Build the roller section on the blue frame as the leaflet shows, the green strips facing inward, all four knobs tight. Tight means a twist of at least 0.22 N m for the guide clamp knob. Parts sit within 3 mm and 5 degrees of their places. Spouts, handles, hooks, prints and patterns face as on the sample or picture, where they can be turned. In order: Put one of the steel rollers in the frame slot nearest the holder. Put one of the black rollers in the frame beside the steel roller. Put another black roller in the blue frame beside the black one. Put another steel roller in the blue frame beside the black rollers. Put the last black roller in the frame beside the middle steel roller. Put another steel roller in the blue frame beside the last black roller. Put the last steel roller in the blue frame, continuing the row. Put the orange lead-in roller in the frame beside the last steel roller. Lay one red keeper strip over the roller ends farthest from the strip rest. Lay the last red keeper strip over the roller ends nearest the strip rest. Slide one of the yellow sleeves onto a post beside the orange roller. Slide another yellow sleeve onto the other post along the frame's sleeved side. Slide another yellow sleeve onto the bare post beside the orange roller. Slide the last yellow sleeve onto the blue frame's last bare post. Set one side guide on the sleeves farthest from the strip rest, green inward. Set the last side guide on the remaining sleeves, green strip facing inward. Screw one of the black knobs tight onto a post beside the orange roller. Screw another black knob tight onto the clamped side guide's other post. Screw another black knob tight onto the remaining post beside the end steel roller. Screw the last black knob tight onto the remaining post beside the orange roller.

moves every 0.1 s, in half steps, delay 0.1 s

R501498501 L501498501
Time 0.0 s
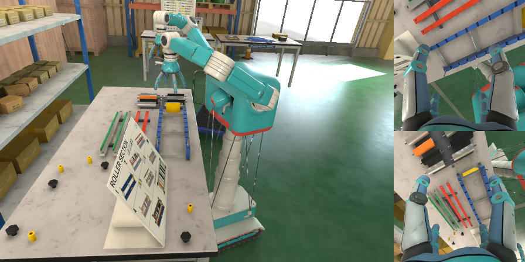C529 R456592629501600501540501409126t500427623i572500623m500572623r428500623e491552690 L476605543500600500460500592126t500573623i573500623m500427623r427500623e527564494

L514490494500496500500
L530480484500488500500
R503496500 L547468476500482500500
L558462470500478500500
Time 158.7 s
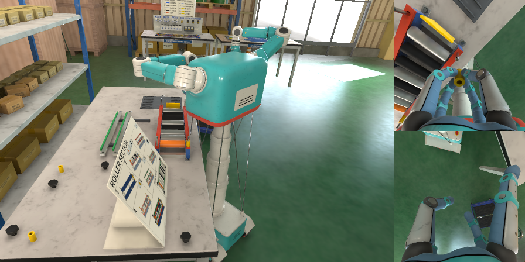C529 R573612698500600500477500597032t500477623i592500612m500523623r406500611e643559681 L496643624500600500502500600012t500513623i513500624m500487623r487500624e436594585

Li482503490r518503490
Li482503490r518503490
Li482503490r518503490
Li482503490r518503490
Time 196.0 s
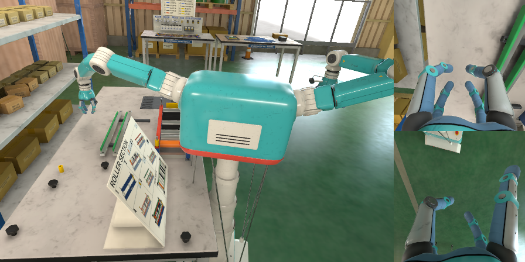C529 R662612537500600500566500575032t500477623i592500612m500523623r406500611e687559470 L360658574500600500554500584036t500525623i525500623m500475623r475500623e406574527

B522500508
B537500518
B547502528
R499500510 L500502506 B555503531
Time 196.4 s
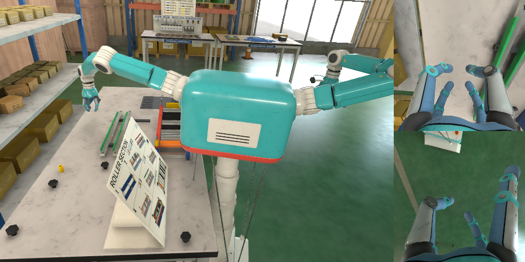C529 R663612542500600501567499574032t500477623i592500612m500523623r406500611e688559475 L362657582500600501555499584036t500525623i525500623m500475623r475500623e407574536

L497498494 B561503531
B562504526
B561505523
B556505521
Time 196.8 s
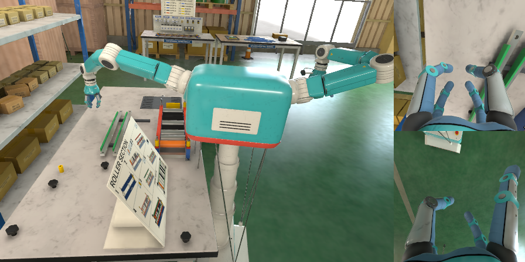C529 R663612570500600500562499578032t500477623i592500612m500523623r406500611e693559509 L360658593500600501550499587036t500525623i525500623m500475623r475500623e408574551

B547505513
L503496497 B535506503
B522506495
L500496494
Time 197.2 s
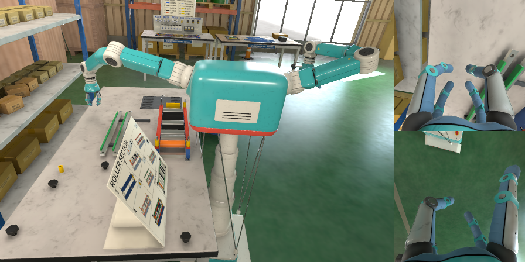C529 R661613604500600500556500583032t500477623i592500612m500523623r406500611e695559539 L357658602500600500543500590036t500525623i525500623m500475623r475500623e408574560

hold
hold
hold
hold
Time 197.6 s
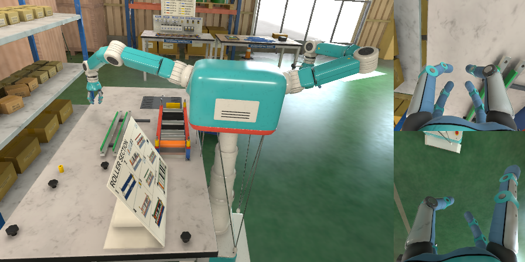C529 R662612603500600500557499582032t500477623i592500612m500523623r406500611e695559539 L358658607500600500545500589036t500525623i525500623m500475623r475500623e409574566

hold
hold
hold
hold
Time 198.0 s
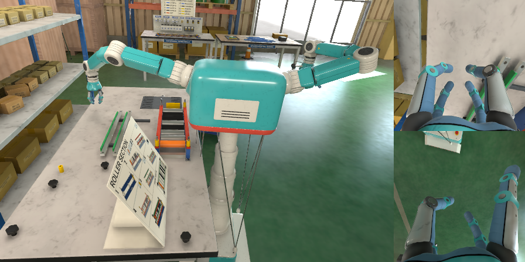C529 R662612603500600500558500582032t500477623i592500612m500523623r406500611e695559539 L358658608500600500545500589036t500525623i525500623m500475623r475500623e409574566

hold
B500500501
B500500508
B499500520
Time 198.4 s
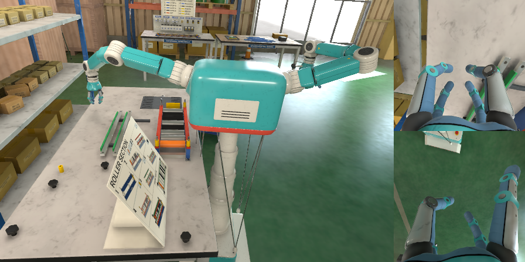C529 R662612603500600500558500582032t500477623i592500612m500523623r406500611e695559539 L358658608500600500545500589036t500525623i525500623m500475623r475500623e409574566

L500498497 B499500535
R499498499 L499498493 B499501548
R499498501 L499498496 B498502557
B498502566
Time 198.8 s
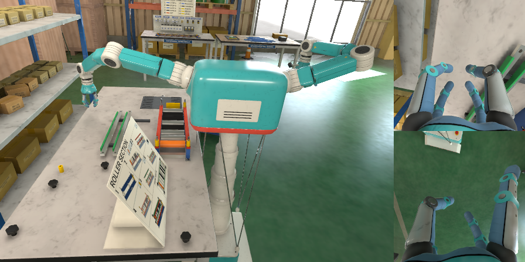C529 R657612611500600500551499586032t500477623i592500612m500523623r406500611e695559550 L354658591500600500538500593036t500525623i525500623m500475623r475500623e408574554

R500498500 L500496497 B498503573
L500498497 B498505577
B498506580
L499498499 B498507582
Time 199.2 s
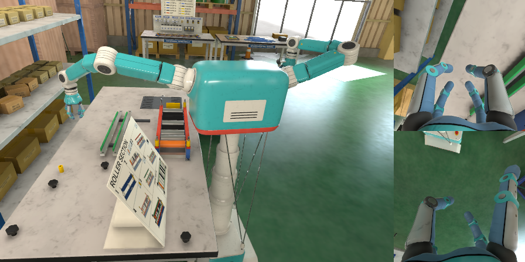C529 R645612627500600500536500593032t500477623i592500612m500523623r406500611e692559577 L349658557500600500522500598036t500525623i525500623m500475623r475500623e409574525

R499498499 B498509580
B498511577
B498512571
B499513565
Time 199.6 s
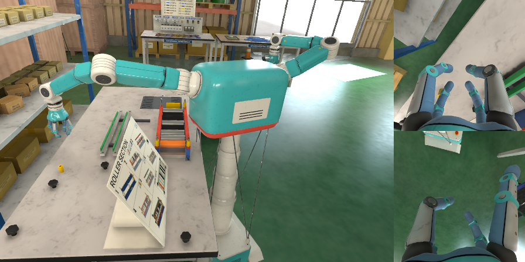C529 R622612647500600500512500599032t500477623i592500612m500523623r406500611e682559606 L353658505500600500497500600036t500525623i525500623m500475623r475500623e417574493

B500515558
L499498501 B501516546
R500498500 B502517533
L500498503 B503517519
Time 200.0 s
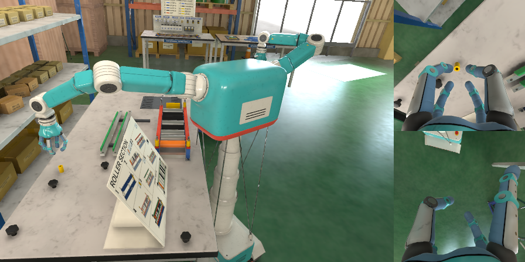C529 R607612654500600500498500600032t500477623i592500612m500523623r406500611e671559625 L360658477500600500483500599036t500525623i525500623m500475623r475500623e427574472

R503498500 L500498503
L499498504
hold
hold
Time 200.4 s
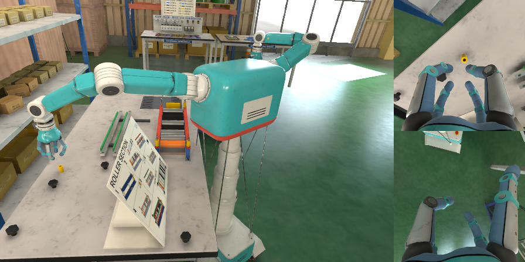C529 R601612658500600500493500600032t500477623i592500612m500523623r406500611e668559629 L364658468500600500478500598036t500525623i525500623m500475623r475500623e429574468

hold
L500498506500510500500t500504501i504500500m500496501r497500500 B500500500
L497498511500520500500t500505501i505500500m500495501r495500500
L496496513500528500500t500504500m500496500
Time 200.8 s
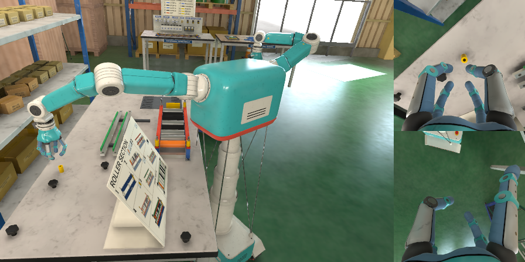C529 R601612657500600500493500600032t500477623i592500612m500523623r406500611e668559629 L363658469500600500481500598037t500525623i525500623m500475623r475500623e429574468

L494500517500534500500
L496512516500536500500
L497524508500536500500m500499500
L500532503500536500500
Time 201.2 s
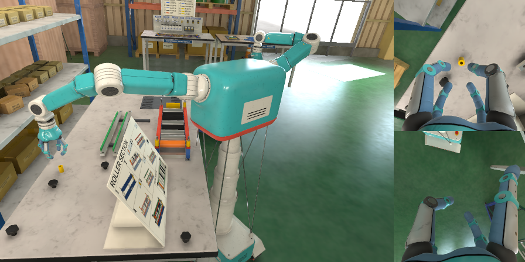C529 R601612657500600500493500600032t500477623i592500612m500523623r406500611e668559629 L362659472500600500504500600044t500529623i529500624m500471623r470500623e428576470

L501536501500534500500
L500530500500526500500
L501520499500518500500
L501510499
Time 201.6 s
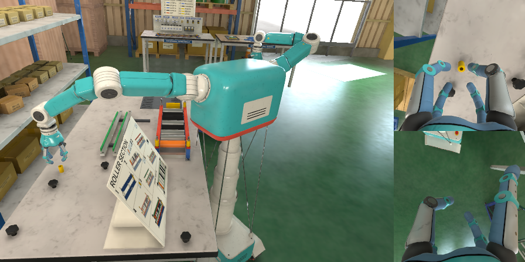C529 R601612657500600500493500600032t500477623i592500612m500523623r406500611e668559629 L362666473500600500528500596045t500529623i530500624m500471623r470500623e426579472

L501502499500504500500
hold
hold
L508520497
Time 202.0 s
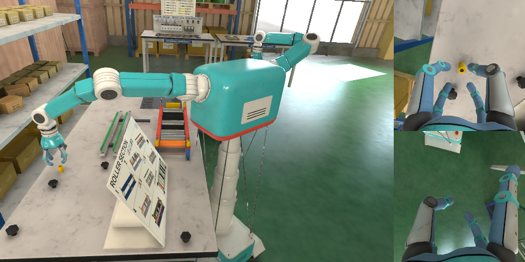C529 R601612657500600500493500600032t500477623i592500612m500523623r406500611e668559629 L362668472500600500532500595045t500529623i530500624m500471623r470500623e426580473

L513542496
L510552496
L503544497
L503526500
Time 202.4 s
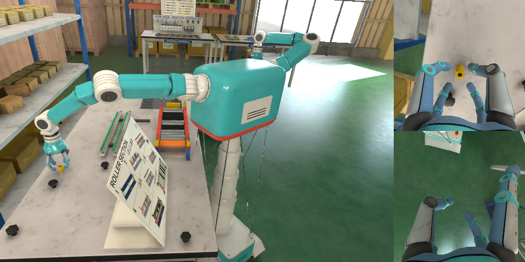C529 R601612657500600500493500600032t500477623i592500612m500523623r406500611e668559629 L364675472500600500532500595045t500529623i530500624m500471623r470500623e425584473

hold
hold
Lt500496500i495500500m500504500r505500500
Lt500495500i494500500m500505500r506500500
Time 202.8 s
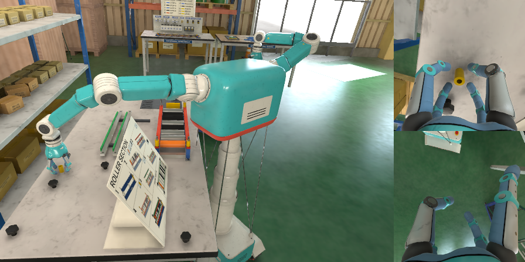C529 R601612657500600500493500600032t500477623i592500612m500523623r406500611e668559629 L364679472500600500532500595045t500529623i530500624m500471623r470500623e424586474

Li494500500
Lt500495500i494500500m500505500r506500500
Lt500495500i494500500m500505500r506500500
Lt500495500i494500500m500505500r506500500
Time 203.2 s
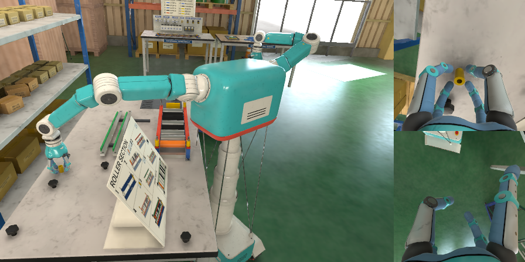C529 R601612657500600500493500600032t500477623i592500612m500523623r406500611e668559629 L364679472500600500532500595035t500524623i524500624m500475623r476500623e424586474

Lt500495500i494500499m500505500r506500499
Lt500495500i494500499m500505500r506500499
Lt500495500i494500500m500505500r506500500
Lt500495500i495500500m500505500
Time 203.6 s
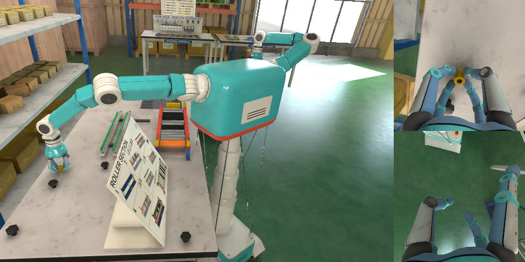C529 R601612657500600500493500600032t500477623i592500612m500523623r406500611e668559629 L364679472500600500532500595025t500518623i518500623m500480623r482500623e425586474

Lt500495500i495500500m500505500r505500500
Lt500497500i500500499m500505500r500500499
Lt500499499i497500499m500502499r503500499
Lt500495497i490500496m500508496r509500496
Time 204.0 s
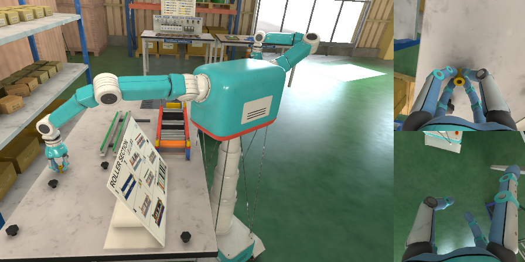C529 R601612657500600500493500600032t500477623i592500612m500523623r406500611e668559629 L364679472500600500532500595015t500514624i514500624m500485624r485500624e425586474

Lt500490494i484500492m500513492r515500492
Lt500488494i482500490m500517491r518500490
Lm500516491
hold
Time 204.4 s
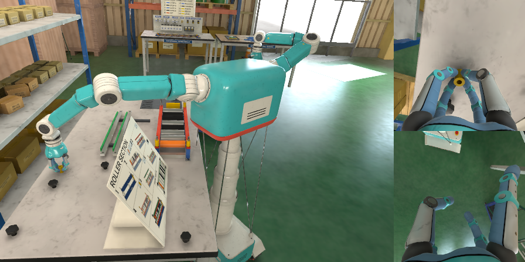C529 R601612657500600500493500600032t500477623i592500612m500523623r406500611e668559629 L364679472500600500532500595013t500513623i513500623m500486623r487500623e425586474

hold
L500468500
L500438500
L506412508
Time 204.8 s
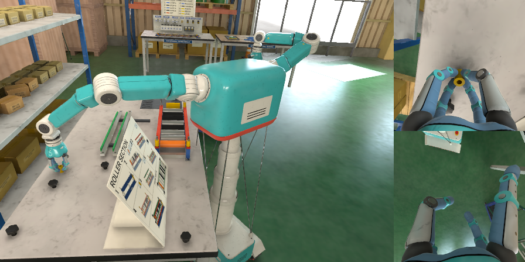C529 R601612657500600500493500600032t500477623i592500612m500523623r406500611e668559629 L364677472501600500532500595012t500513623i513500623m500487623r487500623e425584474

L517404523
L531422548
L547450572
L557472587500498500500
